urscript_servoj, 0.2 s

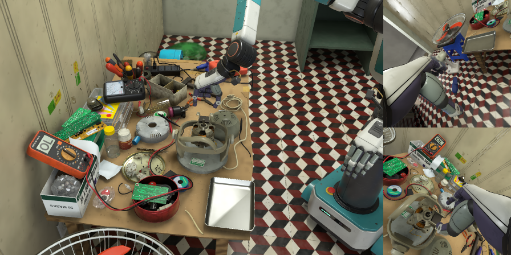R joints -49 126 31 107 56 -60 111, 567 -388 216, 0 0 -100, 69 -72 0, 31, tips 15 13 122, 15 82 123, 6 36 87, -9 32 78, -19 33 70. L joints 16 1 -22 143 -11 -114 15, 411 93 225, 0 0 -100, -100 0 0, 93, tips 15 10 122, 21 -103 119, 4 -105 123, -13 -106 119, -28 -102 98. Torso joints 256. Camera 1244 385 976, -48 -60 -64, -78 62 0
servoj([-0.8592, 2.1966, 0.5349, 1.8639, 0.9763, -1.0496, 1.9350]) # right
rq_move(170) # right
set_thumb([0.015, 0.013, 0.122]) # right
set_index([0.015, 0.082, 0.123]) # right
set_middle([0.006, 0.036, 0.087]) # right
set_ring([-0.009, 0.032, 0.078]) # right
set_little([-0.019, 0.033, 0.070]) # right
servoj([0.2741, 0.0194, -0.3766, 2.5027, -0.1884, -1.9884, 0.2614]) # left
rq_move(0) # left
set_thumb([0.015, 0.010, 0.122]) # left
set_index([0.021, -0.103, 0.119]) # left
set_middle([0.004, -0.105, 0.123]) # left
set_ring([-0.013, -0.106, 0.119]) # left
set_little([-0.028, -0.102, 0.098]) # left
set_torso([0.256])

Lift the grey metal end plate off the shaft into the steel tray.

servoj([-0.7745, 2.1673, 0.5348, 1.9013, 1.0072, -1.0879, 1.8939]) # right
set_index([0.014, 0.082, 0.123]) # right
set_middle([0.007, 0.036, 0.087]) # right
set_little([-0.018, 0.033, 0.071]) # right
servoj([0.2797, -0.0176, -0.3690, 2.5195, -0.2236, -1.9970, 0.2173]) # left
set_torso([0.235])
